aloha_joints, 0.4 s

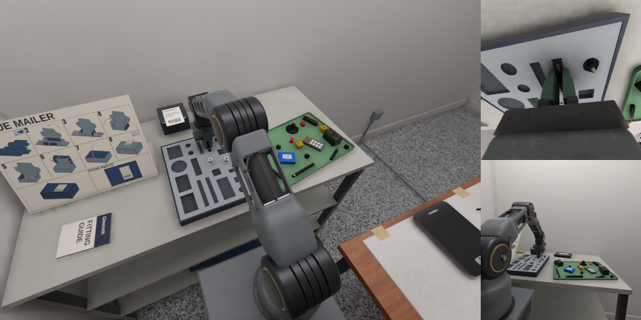R joints -4 51 71 0 58 3, 629 42 44, 0 0 -100, 2 -100 0, 10. Torso joints 469. Base. Head -21 50. Camera 12 139 672, 60 -23 -77, -36 -93 0
[-0.073, 0.897, 1.234, 0.002, 1.011, 0.051, 0.11, 0.469, 0.000, 0.000, 0.000, -0.372, 0.878]

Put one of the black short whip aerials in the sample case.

[-0.073, 0.897, 1.234, 0.002, 1.011, 0.043, 0.36, 0.469, 0.000, 0.000, 0.000, -0.371, 0.877]
